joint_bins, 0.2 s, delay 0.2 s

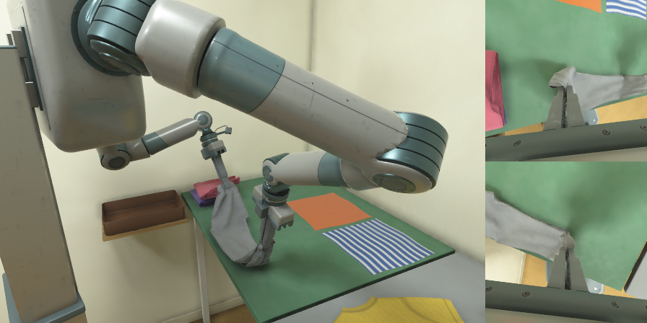R joints 57 46 -104 120 46 -54 95, 413 -140 889, 7 29 -95, -15 -94 -30, 4. L joints 15 26 -17 104 53 -94 17, 529 203 923, 7 -43 -90, -18 -89 41, 4. Torso joints 930. Base. Camera -128 -736 1414, 58 74 -33, 78 -63 -3

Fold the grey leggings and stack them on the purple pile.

136 133 130 136 138 126 122 0 129 127 134 140 133 123 141 0 128 128 128 128
